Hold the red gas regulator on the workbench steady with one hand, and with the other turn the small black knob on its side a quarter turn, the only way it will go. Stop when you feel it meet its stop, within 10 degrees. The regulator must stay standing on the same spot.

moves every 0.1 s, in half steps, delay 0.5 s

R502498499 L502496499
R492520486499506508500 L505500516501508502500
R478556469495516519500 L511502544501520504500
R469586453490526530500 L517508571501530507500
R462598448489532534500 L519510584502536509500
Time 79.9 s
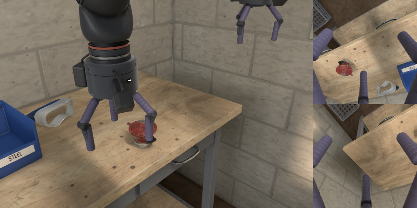C526 R564542427500600500429500430102e636463380 L482566351500600500429500430102e529470286

R461596449488536537500 L519510587502540509500
R460592452489538534500 L520510585502542509500
R462586454489540534500 L519512584500542510500
R461582457489540531460 L518514585501542512500
R462578461489542531460 L516516583503544510500
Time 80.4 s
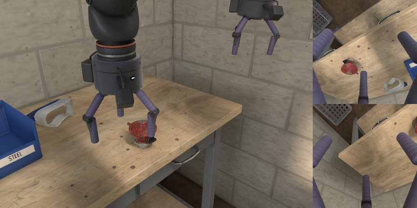C526 R559553422487599497422488438102e637464379 L484567360497600500420498440102e529471292

R462576464489542529460 L515516582503546510500
R457578465492544529500 L514518580503546510500
R453582466498542530500 L514520577503548510500
R451582467502540529460 L514520573503546510500
R451576470505536529460 L510520565503544510500
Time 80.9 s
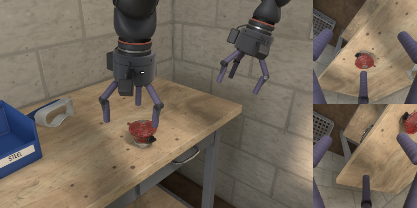C526 R550572413464593496414465463102e637466381 L488571378491600503406492467102e530476304

R451570472506532531462 L511520560503542510500
R448568475509532534500 L508522559503544510500
R446564476508534537500 L508526559501546512500
R445560482508534539500 L507528558501548512500
R446554486508534539500 L506530554501548512500
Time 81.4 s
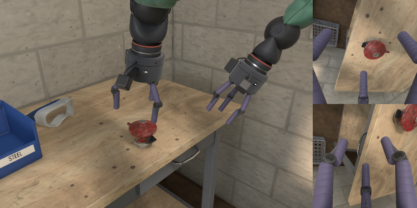C526 R542587407448585505415449487049e632471383 L490575393486599507401487496102e531480312

R447546490507532542500 L505528549503548510500
R449540494507532542500 L504528545503548510500
R450534498509530544500 L502530539503546510500
R452528500510530543500 L501530534503544510500
R454522503511528544500 L499532531503544510500
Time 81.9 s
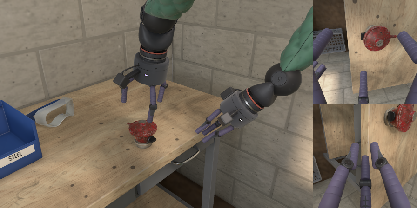C526 R530603403431568525430428504022e616485387 L492581406482597514407478531102e532487322

R455518504513526546500 L498530527503542510500
R459514506513524546500 L498530524502542509500
R462510507513522546500 L499530521502540509500
R465506510515522546500 L498530517502540509500
R469502509516520543500 L497528512502536509500
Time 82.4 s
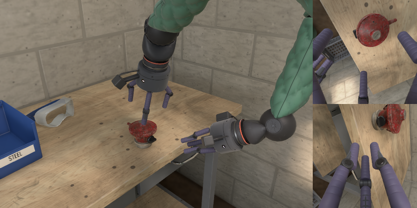C526 R519610403422545544456411512022e600503387 L492588415481596521424472559102e531492327

R481500505512514531500 L498518507502524506500
L500508503
L503500500501504502500
R502496499501500502500
hold
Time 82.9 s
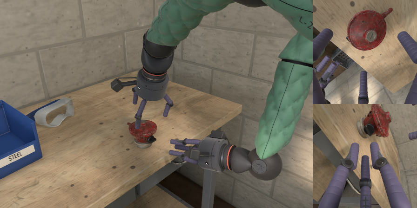C526 R511613405421514560487401507022e589523383 L491595420482594528446467577102e530497329

hold
hold
hold
R503494498 L502494496
hold
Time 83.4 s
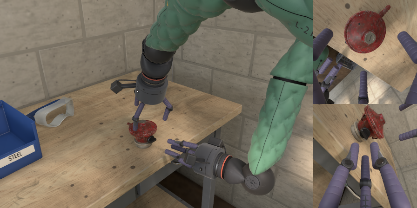C526 R510613406422507562495400505022e587527382 L491596420482594529451466580102e529498329

hold
R502496499
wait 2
R498498501 L496526508
R495500504 L489552519
R489504509 L487570523
R485506514 L486566521
R482506516 L491550515
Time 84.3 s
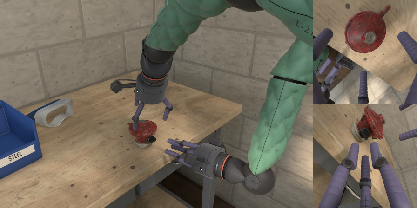C526 R510613406422507562495400505022e587527382 L491596420482594529451466580102e529497329

R481504515 L495534509501500502476
R481504515 L498518504
R481504515
R484500512
R487500510 L502498499
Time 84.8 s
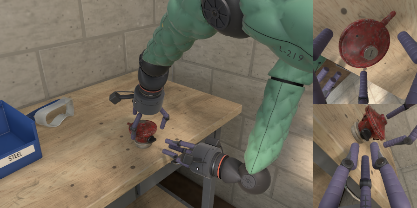C526 R507614408422507562495400505022e586529383 L488608424482594529451466580102e527508334

hold
R497498502
L502498499500500500494
hold
R502496499
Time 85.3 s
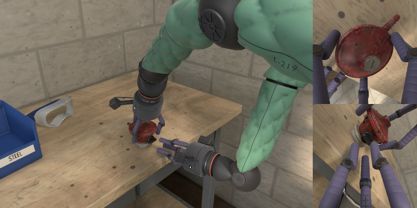C526 R504615411422507562495400505022e585531383 L488611425482594529451466580084e527510335

hold
R497496502
R487498510500498500500
R478498517
R476500518
R479498516
R485500509
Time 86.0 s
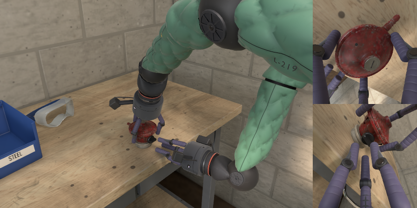C526 R503615411422507562495400505022e585531384 L488611425482594529451466580084e527510336

R491496507500500500487
R494494505
hold
R500492500
R500492500503500498500
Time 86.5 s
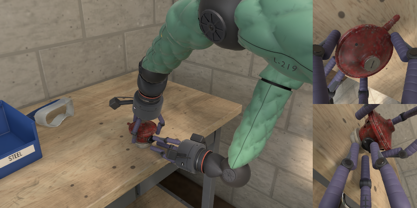C526 R499616415422507562495400505022e584533384 L488611425482594529451466580084e527510336

R502496499507500492500
R502496499516500485500
R502496499524500476496
R502496499531500468500
R502496499534500466500
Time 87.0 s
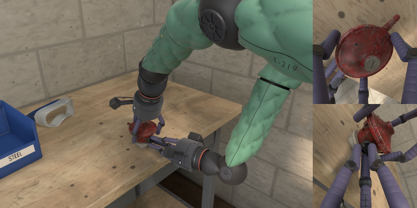C526 R497615416422507562495400504013e584532384 L488611425482594529451466580084e527510336

R502496499536500465504
R502496499536500465500
R502496499535500463500
R502496499535500463500
R502496499535500463500
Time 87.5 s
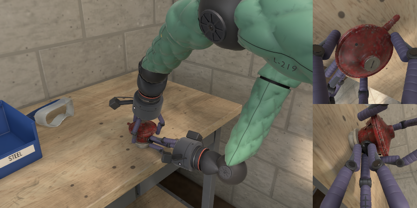C526 R498615416423509563478403488013e584531384 L488611425482594529451466580084e527510335

R502496499534500466500
R502496499534500466500
R502496499534500466500
R502496499536500465500
R502496499535500463500
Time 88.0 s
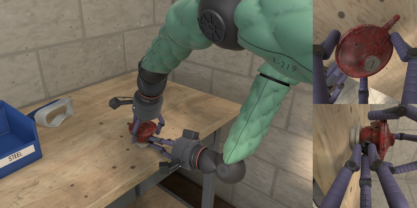C526 R498615416426512566455418465013e583529382 L488611425482594529451466580084e527510336

R502496499535500463500
R502496499535500463500
R502496499536500465500
R502496499536500465500
R502496499534500466500
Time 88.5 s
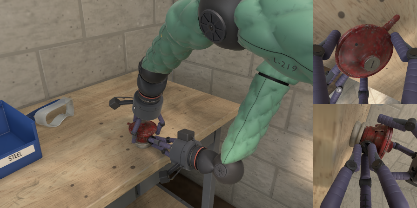C526 R498615416429513569438443447012e581529381 L488611425482594529451466580084e527510335

R502496499534500466500
R502496499533500467500
R502496499528502471500
R502496499521502478500
hold
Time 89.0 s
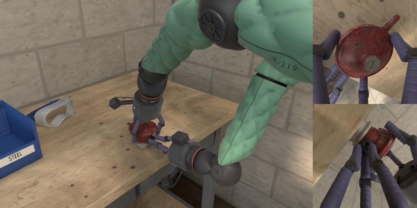C526 R498614416432513572427475436012e580529379 L488611425482594529451466580084e527510335

hold
hold
hold
R502498499502500499510
R502498499502500499507
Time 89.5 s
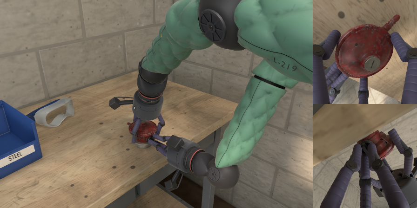C526 R498614416435512575425501434012e579529378 L488611425482594529451466580084e527510335

hold
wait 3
L502498499500500500518
R509496493
R516496485
R526494472
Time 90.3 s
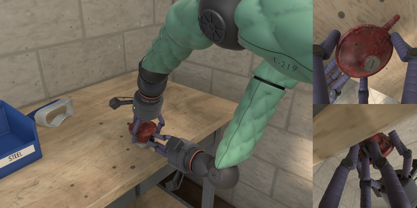C526 R498615416435512575425502434021e578530378 L488611425482594529451466580084e527510336

R535492463
R543490454 L502494499
R549488452500500500540
R553488454500500500540
R557488459500502500540
R557490466501502502540 L503496498
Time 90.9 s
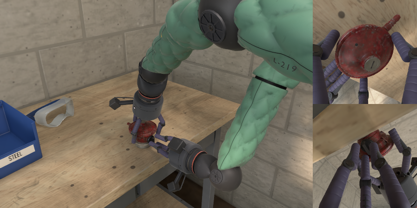C526 R500614413435512575425502434020e579528377 L488611425482594529451466580099e527510336

R554490471501500502540 L505490496
R551492478501500502540 L509466488
R548492483500500500540 L513438480
R543492487500500500540 L518404471
R537492489500500500537 L523384464
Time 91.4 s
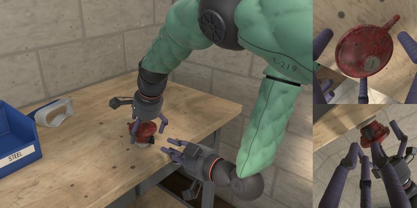C526 R510612404435513575425502434038e581524374 L488611425482594529451466580102e527510336

R529494492 L525382463
R521494494 L523394467
L516428478
R506498498 L509460488
R503498500
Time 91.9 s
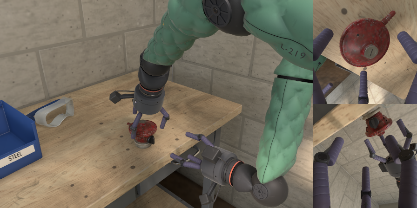C526 R520611400435513575425502434090e584521374 L490601422482594529451465580102e529499330

hold
hold
hold
hold
hold
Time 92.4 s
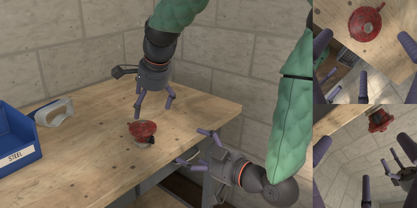C526 R523611399435512575425502434102e584521374 L493584417482594529451465580102e531490324

hold
hold
hold
hold
hold
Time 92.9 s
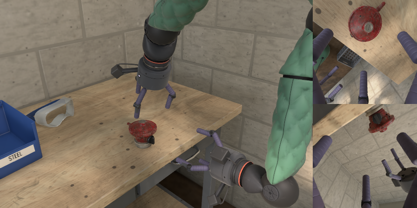C526 R523611399435512575425502434102e584521374 L493584417482594529451466580102e531489324

hold
hold
hold
hold
